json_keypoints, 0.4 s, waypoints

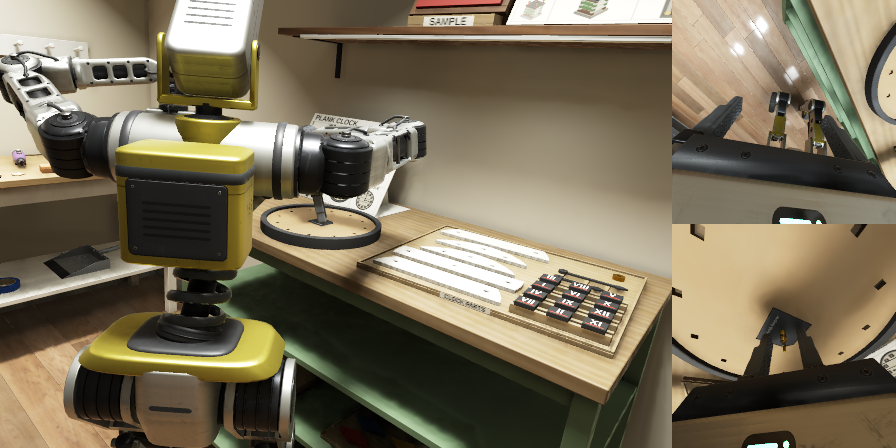R 481 -186 37, 0 -28 -96, 100 -1 0, 34. L 360 162 171, 0 0 -100, 0 -100 0, 110. Base. Camera -744 -204 388, 96 -2 -29, 1 -100 8
{"right": {"points": [481.2, -153.0, 152.1, 453.9, -186.0, 36.8, 508.0, -186.6, 36.9]}, "left": {"points": [360.0, 162.4, 291.2, 360.1, 97.3, 171.3, 359.9, 227.3, 171.2]}, "base": [0.0, 0.0, 0.000]}

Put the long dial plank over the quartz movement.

{"right": {"points": [479.5, -156.7, 191.1, 451.6, -188.5, 75.6, 505.7, -189.5, 75.5]}, "left": {"points": [359.9, 162.5, 291.1, 360.1, 97.4, 171.2, 359.8, 227.4, 171.1]}, "base": [0.0, 0.1, 0.000]}
